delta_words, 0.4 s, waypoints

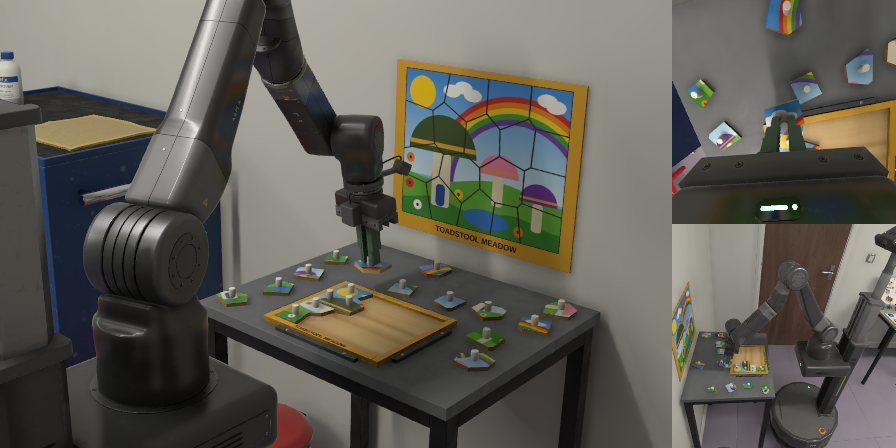R 67 587 1549, 11 99 10, 66 0 -75, 10. Base. Camera 1454, 0 32 95, 100 -1 0

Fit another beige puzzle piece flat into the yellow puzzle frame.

R right 5 down 8 near 74 cw 5 close 10 B500500500
